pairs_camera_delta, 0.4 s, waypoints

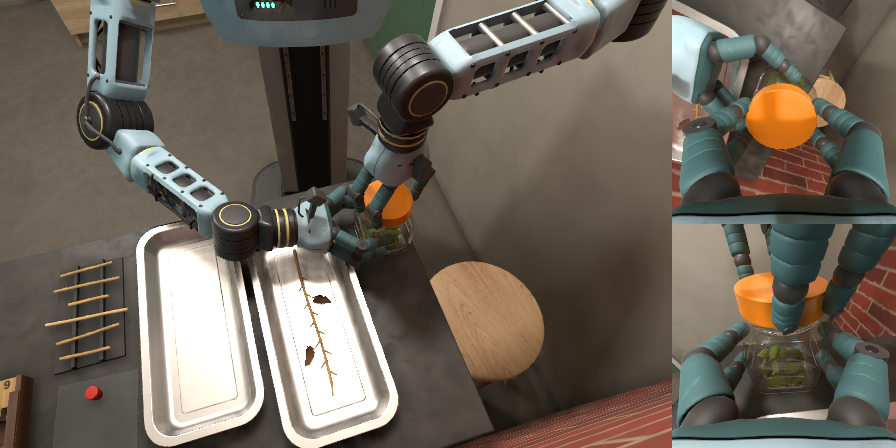R 63 -3 677, 96 -6 28, 20 84 -51, 70, tips 19 -43 131, 19 43 131, -19 46 132, -19 -46 131. L 80 -38 629, 0 52 85, 76 -55 34, 60, tips 19 35 130, 19 -40 131, -19 -41 131, -19 35 131. Base. Camera 635, 0 -52 -86

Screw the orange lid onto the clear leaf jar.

R: position x=+1 y=+1 z=-1 rotation rx=+0.0 ry=+0.1 rz=-0.2 grip=-15 thumb thumb_x=+0 thumb_y=+36 thumb_z=-8 index index_x=+0 index_y=-52 index_z=-18 middle middle_x=+0 middle_y=-55 middle_z=-17 ring ring_x=+0 ring_y=+55 ring_z=-17 | L: position x=+0 y=+0 z=+2 rotation rx=+0.1 ry=-0.1 rz=+0.0 grip=-15 thumb thumb_x=-1 thumb_y=-34 thumb_z=-10 index index_x=+2 index_y=+53 index_z=-23 middle middle_x=+2 middle_y=+53 middle_z=-22 ring ring_x=+2 ring_y=-49 ring_z=-23 | base forward=+0 left=+0 turn_left=+0.0
